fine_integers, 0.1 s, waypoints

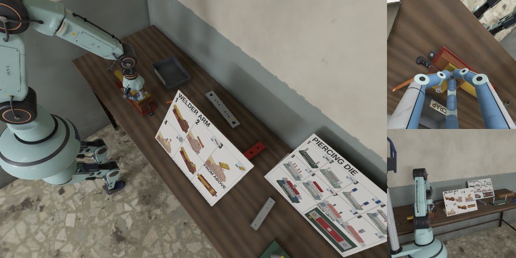R 395 -101 107, 0 0 -100, -22 98 0, 8, tips 0 -12 146, 12 5 147, -10 6 146. Base. Camera 213 -737 930, 32 36 -88, 81 -59 6
39473,-10061,10663,3445,-31185,-32,796,0,-1174,14610,1181,494,14656,-951,628,14647,0,0,0

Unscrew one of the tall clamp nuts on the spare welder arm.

39522,-9955,10657,12856,-28599,-8,0,0,-293,14211,-249,-154,13887,336,163,13948,-14,29,0
